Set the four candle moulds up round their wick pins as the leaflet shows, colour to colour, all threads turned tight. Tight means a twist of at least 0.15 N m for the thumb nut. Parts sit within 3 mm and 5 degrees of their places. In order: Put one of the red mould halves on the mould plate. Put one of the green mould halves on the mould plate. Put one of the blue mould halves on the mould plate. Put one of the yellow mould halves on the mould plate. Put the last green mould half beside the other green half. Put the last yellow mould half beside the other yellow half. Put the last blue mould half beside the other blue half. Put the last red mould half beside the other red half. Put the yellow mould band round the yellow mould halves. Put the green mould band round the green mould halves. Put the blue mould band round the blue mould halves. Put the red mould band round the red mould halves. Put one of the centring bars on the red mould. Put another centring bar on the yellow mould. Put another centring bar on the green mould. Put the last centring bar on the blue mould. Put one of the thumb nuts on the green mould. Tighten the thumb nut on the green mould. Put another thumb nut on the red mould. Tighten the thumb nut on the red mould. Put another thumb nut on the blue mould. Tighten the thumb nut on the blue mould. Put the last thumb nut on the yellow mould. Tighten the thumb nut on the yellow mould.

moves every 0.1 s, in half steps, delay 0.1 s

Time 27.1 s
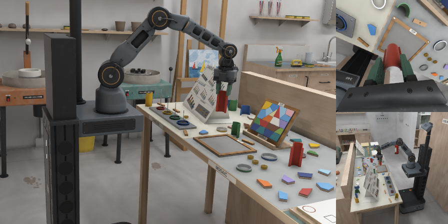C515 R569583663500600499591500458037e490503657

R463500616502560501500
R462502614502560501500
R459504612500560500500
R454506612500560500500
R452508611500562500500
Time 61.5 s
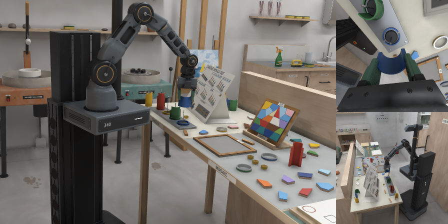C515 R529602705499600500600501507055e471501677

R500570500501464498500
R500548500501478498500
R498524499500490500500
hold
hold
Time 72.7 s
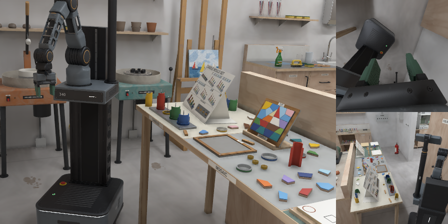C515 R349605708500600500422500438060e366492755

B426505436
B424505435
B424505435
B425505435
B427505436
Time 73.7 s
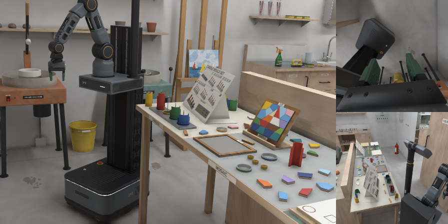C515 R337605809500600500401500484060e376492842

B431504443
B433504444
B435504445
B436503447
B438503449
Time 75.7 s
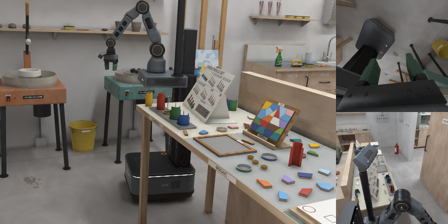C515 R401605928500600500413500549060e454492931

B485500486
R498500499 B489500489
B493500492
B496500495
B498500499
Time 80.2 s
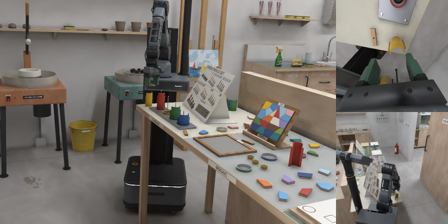C515 R481605804500600500432500426060e489492858

hold
hold
hold
R493516492 B500500500
R487532482
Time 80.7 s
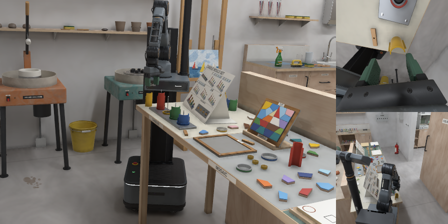C515 R481605805500600500433500426060e489492859

R489538483500502500500
R494536490
R499522497
hold
hold
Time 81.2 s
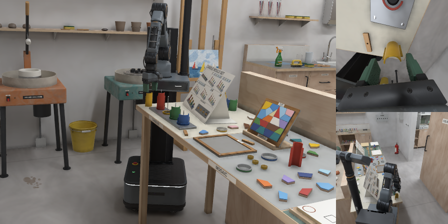C515 R479614801500600500432500427060e487496850

R499514502
R499528502500498500500
R499532502
R501528503499498502472
R500518500
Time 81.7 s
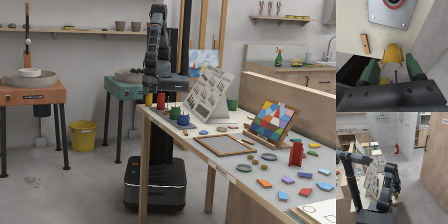C515 R479620802500600500433500426060e486498846

hold
hold
hold
hold
hold
hold
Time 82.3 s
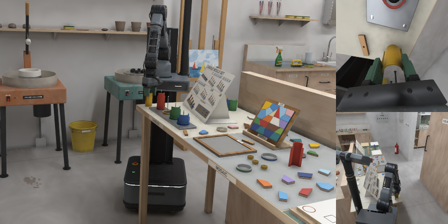C515 R479621801500600500433499426043e486499845

R499478502
R502454501
R512430490
R522412476
R536400458
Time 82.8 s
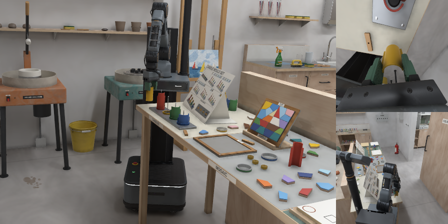C515 R480612801500600499433499426043e488495851

R544400447
R550408432501504498500
R555420418501510498500
R559444402500516500500
R560466392500524500500
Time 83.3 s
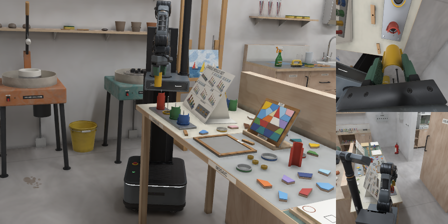C515 R493584782500600500429500430043e493492857

R558494383500528500500
R554518382500528500500
R549542388498528499500
R539562401498528499500
R525580432498522499500
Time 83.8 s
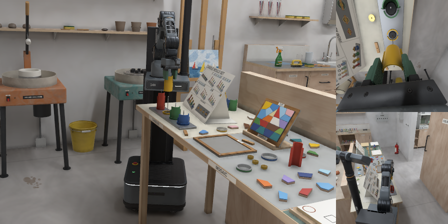C515 R508587752499600501413500450043e499508833

R511592467498516499500
R496592507498510499500
R484586534
R483566536
R490546524
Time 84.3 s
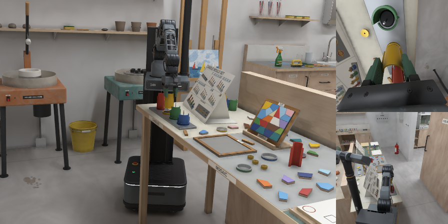C515 R508610750500600500409500460043e500520823

R497522510
R498506504
R499500502
R500500500500502500500
hold
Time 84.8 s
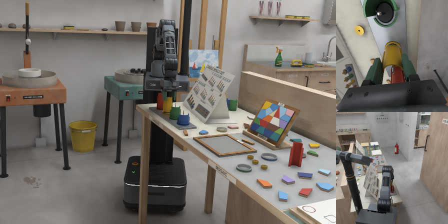C515 R507614752500600500409500459043e500520823

R500500500
hold
R499502502497498501500
R498504504
R498506504
R497510501
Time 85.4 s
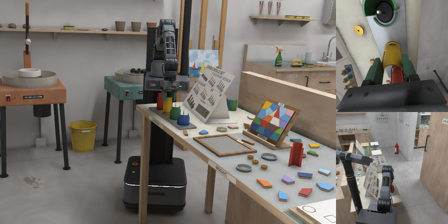C515 R507615752500600499409499459043e500520823

R499512497
R502510496
R503508499
R500510500
hold
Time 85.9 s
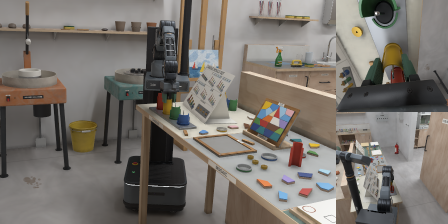C515 R507618752500600499409499459043e500521822

hold
R500500500
hold
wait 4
R500500500500498500511
hold
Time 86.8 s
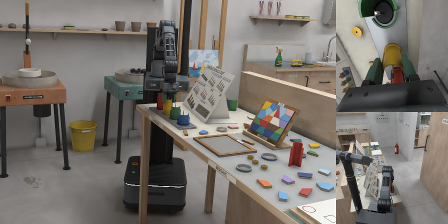C515 R507618752500600499409499459043e500521822

R500500500500500500500
hold
hold
hold
R498490499
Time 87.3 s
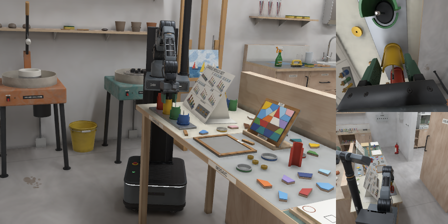C515 R507618752500600499409499459054e500521822

R498470499
R500444500501490498512
R505418503501472498500
R522400510500456500500
R545398522500446500500
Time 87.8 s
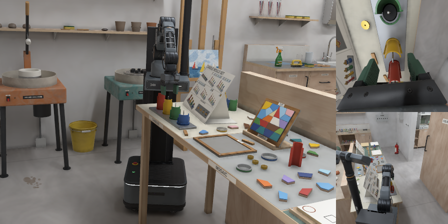C515 R507606752501600499413500450066e500516826

R564404532500440500500
R581420539500438500500
R590438544502438501500
R595446544502438501500
R593450543501436498500
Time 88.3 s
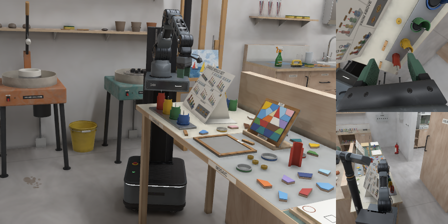C515 R529581762500600499459499409066e506505838

R589454541501438498500
R590454539500438500500
R589452536500436500500
R586452534503438499500
R585452532503438499500
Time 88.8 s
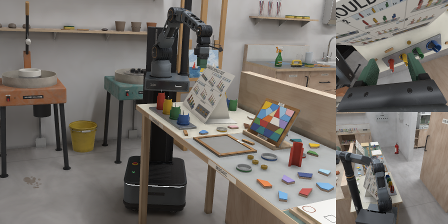C515 R551569772500600499513499401066e514501846

R589458534501436498500
R594466536500436500500
R595484539500438500500
R595506539501438498500
R591528542501438498500
